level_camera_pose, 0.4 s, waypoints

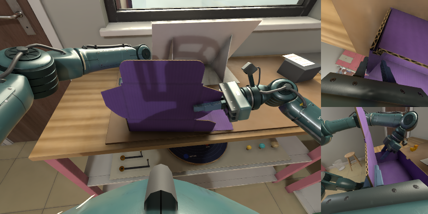R 106 295 291, -97 24 1, 1 0 100, 2. L -99 379 333, -13 73 -67, 99 17 -1, 36. Base. Head 0 46. Camera 433, 0 72 70, 100 0 0
R527574323403524501501500600002 L475595333487573433599517499036 B500500500 E500500

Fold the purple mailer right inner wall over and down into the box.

R526576323404527501501500600000 L474595334491573433599511499016 E501499
